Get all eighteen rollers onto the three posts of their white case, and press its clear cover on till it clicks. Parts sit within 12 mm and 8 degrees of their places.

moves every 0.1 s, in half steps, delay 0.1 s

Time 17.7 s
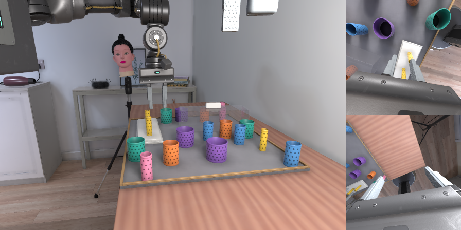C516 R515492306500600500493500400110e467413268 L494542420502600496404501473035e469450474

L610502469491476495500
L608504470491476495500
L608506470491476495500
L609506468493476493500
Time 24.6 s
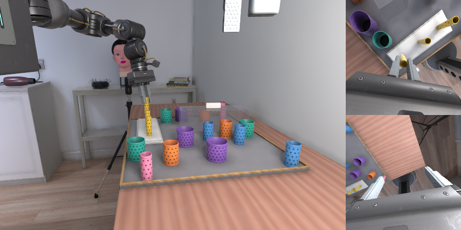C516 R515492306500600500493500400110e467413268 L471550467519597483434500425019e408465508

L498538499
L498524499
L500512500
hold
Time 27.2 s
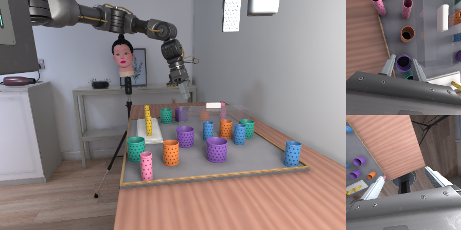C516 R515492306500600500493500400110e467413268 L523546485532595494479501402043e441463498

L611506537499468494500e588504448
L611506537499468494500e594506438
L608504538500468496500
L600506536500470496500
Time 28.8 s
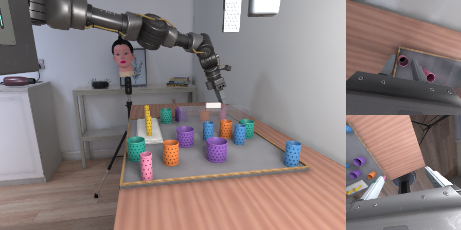C516 R516492306500600500493500400110e467413268 L559557497537593505515500401043e479480457

L499522502
L500506500
hold
hold
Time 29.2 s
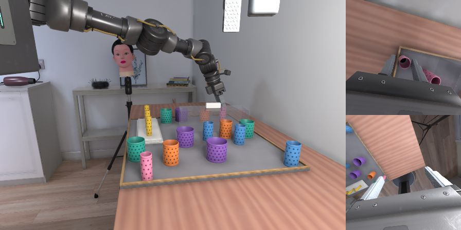C516 R515492306500600500493500400110e467413268 L559560497537593505515500401043e479483457

hold
L500500500500500500481
hold
hold
hold
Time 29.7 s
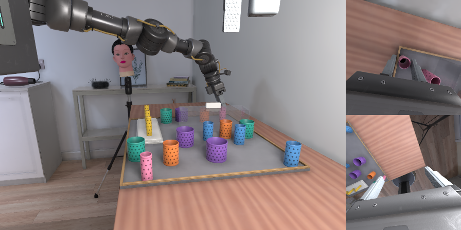C516 R515492306500600500493500400110e467413268 L559560497537593505515499401027e479483457

hold
hold
L497490501e497482512
L493474500e491452537
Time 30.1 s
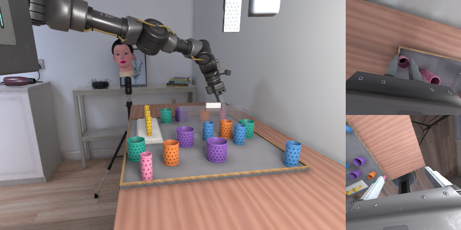C516 R516492306500600500493500400110e467413268 L559560497537593505515500401026e479482458

L482466496e471430571
L463466487500504500500e449432595
L450468481500506500500e430450598
L441466478500508500500
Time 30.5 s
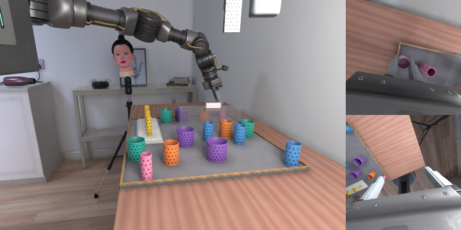C516 R515492306500600500493500400110e467413268 L552553495537593505513500401026e469469475

L423466472500510500500
L406466466500512500500
L398466463499512502500
L395466464499512502500
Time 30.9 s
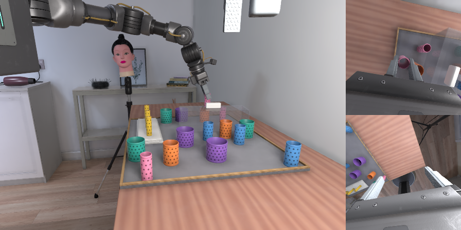C516 R515492306500600500493500400110e467414268 L534546489538593503506501400026e450463493

L396470462497512501500
L396476462497512501500
L395480461499512502500
L392484462499512502500
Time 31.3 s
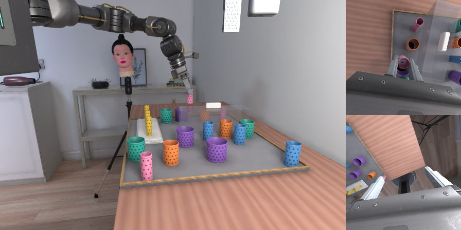C516 R515492306500600500493500400110e467414268 L510539481538592500496501400026e431462503

L392486462498514503500
L392486462498512503500
L394486463498512503500
L392486462499512502500
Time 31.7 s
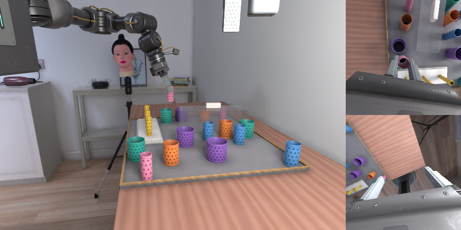C516 R515492306500600500493500400110e467413268 L491536474538592497488501401026e414464508

L395488461499512502500
L407496464498510503500
L436512475498508503500
L464524485
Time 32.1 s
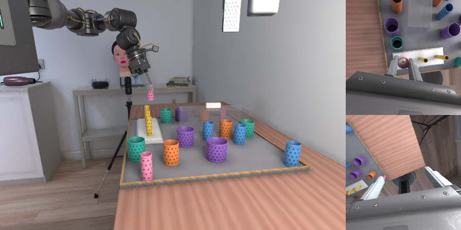C516 R515492306500600500493500400110e467413268 L473535468538592494481501402026e400465509

Le488510500
L497508498
hold
hold
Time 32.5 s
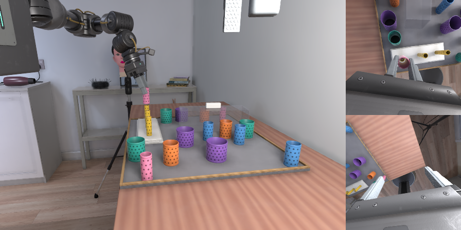C516 R516492306500600500493500400110e467413268 L471537467537593493481501402026e399466509

L498510499
L499526497
L501546498
L500558500
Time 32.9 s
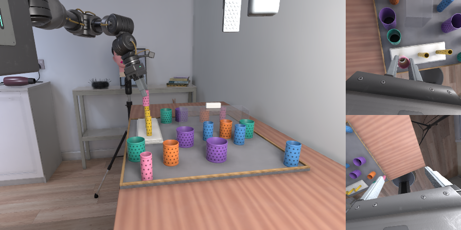C516 R515492306500600500493500400110e467413268 L471542467537593493481500402026e399466509

L499566502
L499562502
L500546500
L498528499
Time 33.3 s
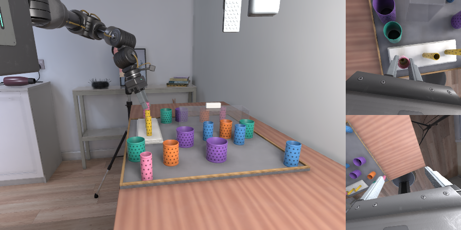C516 R515492306500600500493500400110e467413268 L471555467537593493481501402026e402466509

L498514499
hold
hold
L500500500500500500516
L500498500
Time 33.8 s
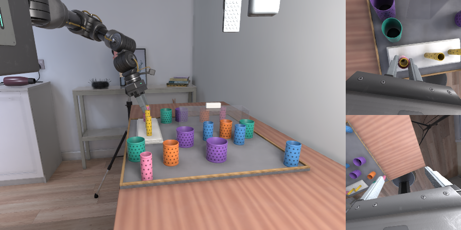C516 R515492306500600500493500400110e467413268 L471557467537593493481500402026e402467509

hold
hold
L501496498
L500482500
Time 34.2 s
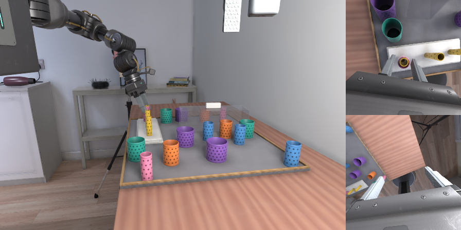C516 R515492306500600500493500400110e467413268 L471556467537593493481500402042e402467509

L503466499
L513452501500504500500
L532446501500506500500
L562464505501512503500
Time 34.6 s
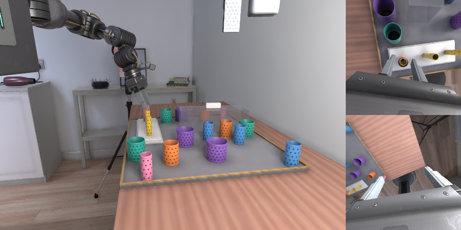C516 R515492306500600500493500400110e467413268 L473549467537593492479500402042e402466509

L592486507501516506500
L607500509501518506500e601486484
Re503496499 L610502509502520504500e602482478
L607500509503520502500e598484471
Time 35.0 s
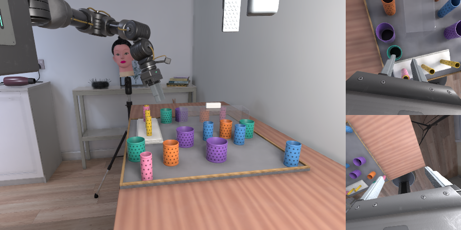C516 R516492306500600500493500400110e467413268 L492546469533594489468500405042e421463506

Re499502502 L605498508503520502500e600486467
L605500508502518504500
L607500509502518504500
L607502509504520505500
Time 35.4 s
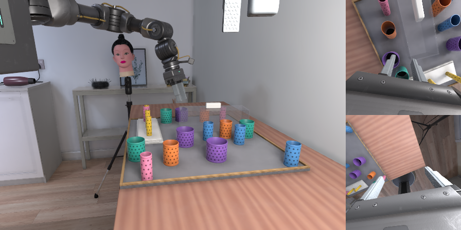C516 R515492306500600500493500400110e467413268 L514546471528595486455500411042e442461498

L609500510502520504500
L607500509502518504500e607494418
L602502509503518502500e605498405
L589504508503516502500e598508398
